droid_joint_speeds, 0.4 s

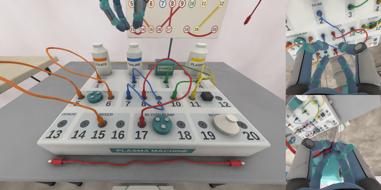R joints 133 77 -115 66 -40 113 3, 421 -409 1275, -16 27 -95, -97 -23 10, 7, tips 0 -16 121, 6 0 123, 0 4 122, -13 0 121. L joints 109 39 -93 95 -62 66 16, 431 28 1034, -4 -19 -98, 58 -81 13, 30, tips 0 22 123, 22 0 123, 0 -22 123, -22 0 123. Torso joints 451. Base. Head 0 41. Camera 161 0 1052, 75 0 -66, 0 -100 0

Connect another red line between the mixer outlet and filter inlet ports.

[0.13, 0.23, 0.27, 0.75, 0.28, -0.54, 0.10, 1.00, 0.000, 0.000, 0.000, -0.002, 0.000, -0.002, 0.000, -0.001, -0.003, 0.000, 0.000, 0.000, 0.00, 0.00, 0.00, 0.00, 0.00, 0.00, 0.00, 0.76, 0.000, 0.000, 0.000, 0.000, 0.000, 0.000, 0.000, 0.000, 0.000, 0.000, 0.000, 0.000, -0.001, 0.000, 0.000, 0.000, 0.00, 0.00]
